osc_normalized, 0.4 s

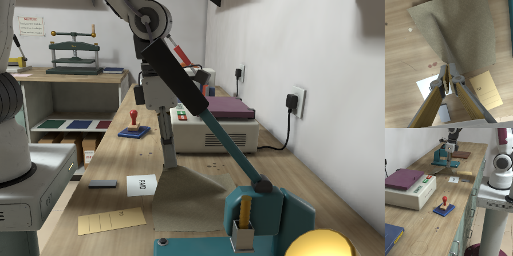R 411 -71 88, 14 -3 -99, -2 -100 3, 1. Camera 388 -672 345, 11 95 -30, 99 -10 4

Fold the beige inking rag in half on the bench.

[-0.041, -0.409, -0.008, -0.044, -0.003, -0.012, 1.00]
